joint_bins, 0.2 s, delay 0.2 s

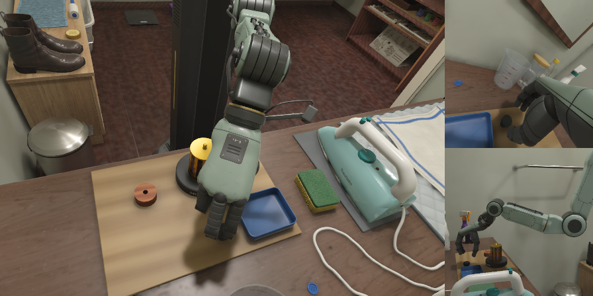R joints 35 11 97 -9 -67 15, 560 -350 87, 7 -4 -100, 65 -76 8, 46, tips 19 24 149, 30 89 150, 8 89 150, -13 49 79. Torso joints 776. Camera 727 -541 532, -50 44 -74, 51 85 15

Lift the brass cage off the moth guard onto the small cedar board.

122 120 138 107 125 164 116 128 127 128 128 129 128 127 130 128 128 128 128 128
